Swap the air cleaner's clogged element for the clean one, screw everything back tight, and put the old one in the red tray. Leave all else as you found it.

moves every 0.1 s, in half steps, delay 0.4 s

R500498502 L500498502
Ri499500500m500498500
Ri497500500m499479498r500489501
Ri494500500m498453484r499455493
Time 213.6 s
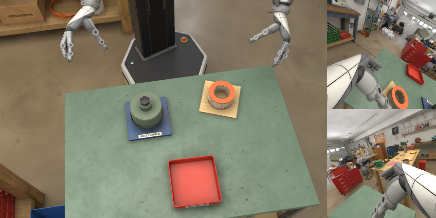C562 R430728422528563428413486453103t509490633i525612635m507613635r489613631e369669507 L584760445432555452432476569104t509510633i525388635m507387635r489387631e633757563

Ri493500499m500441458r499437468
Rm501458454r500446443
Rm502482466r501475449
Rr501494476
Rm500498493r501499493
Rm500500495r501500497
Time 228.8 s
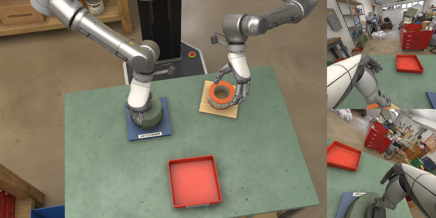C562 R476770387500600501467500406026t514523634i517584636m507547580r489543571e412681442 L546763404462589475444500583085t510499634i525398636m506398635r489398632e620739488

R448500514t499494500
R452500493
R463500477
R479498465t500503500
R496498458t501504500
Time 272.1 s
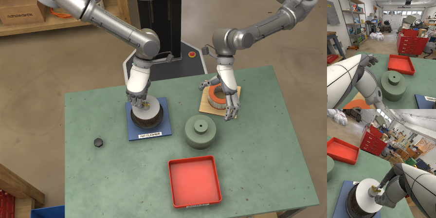C562 R472775400497600491465490407012t515528634i517566636m507547580r489544571e414675445 L535774398453582468443500582104t508520627i525366619m507365620r489365616e616739485

R498498502500494500500t501504500
R500498502500494500500t501504500i500497499
R500498502500494500500t501504500
R498498502500494500500
R498496502500494500500t500507498i501491497m500500499r500500499
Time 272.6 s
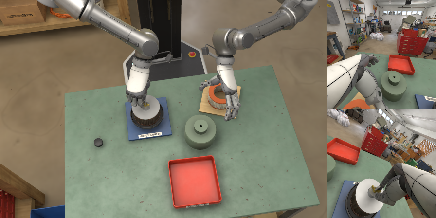C562 R472775400497600491467490406001t516535634i518558636m507547580r489544571e414675445 L535774398453582468443500582104t508520627i525366619m507365620r489365616e616739485

R498496500500494500500t501514495i503483494m500500497r500500497
R498496500500494500500t501520492i504477490m500500496
R498498502t501519492r500500497
Rt502520493i504478490m500500497r500500497
Rt501520493m500500497r500500497
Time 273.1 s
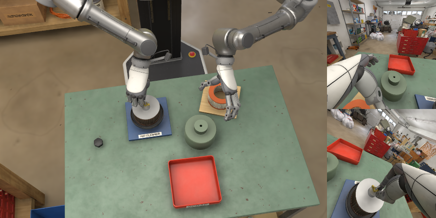C562 R472775400497600491473490404000t517539634i518556635m507547580r489544571e412675445 L535774398453582468443500582104t508520627i525366619m507365620r489365616e616739485

Rt502520493m500500497r500500497
Rt501520492m500500497r500501497
Rt501519493m500500497r500501497
Rt501519493m500500497r500501497
Rt501519493m500500497
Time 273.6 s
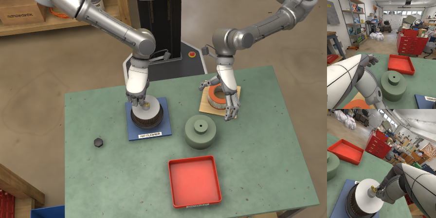C562 R472775400497600491475490404000t517540634i518554635m507547575r489544566e411675446 L535774398453582468443500582104t508520627i525366619m507365620r489365616e616739485

R498490502t501519493m500501497r500501498
R498480502t501519493
R500472502t501520492r500501499
R501472504t501520492m500501499
R498472502t501520492
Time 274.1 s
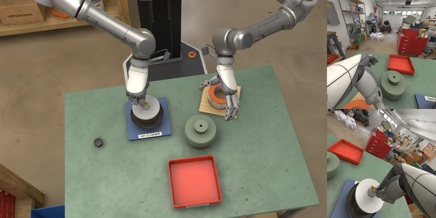C562 R472775400497600491475490404000t517540634i518554635m507547570r489545561e411675446 L535774398453582468443500582104t508520627i525366619m507365620r489365616e616739485

R498472502t501519492
R498472502t501519493e498486509
R500474502t501519493
R500482502t501520492
Rt501520492
